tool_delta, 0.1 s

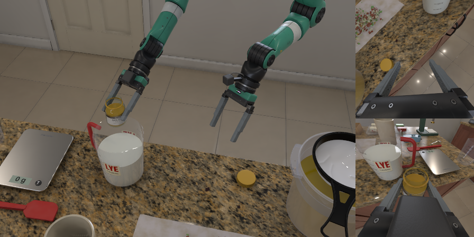R -188 767 802, -46 51 -73, -85 0 53, 63. L 149 768 731, -38 83 -40, -60 11 79, 80. Base. Camera 1765, 1 70 71, 100 -1 0

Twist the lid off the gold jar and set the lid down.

R500500500500500500490 L500500500 B509446500
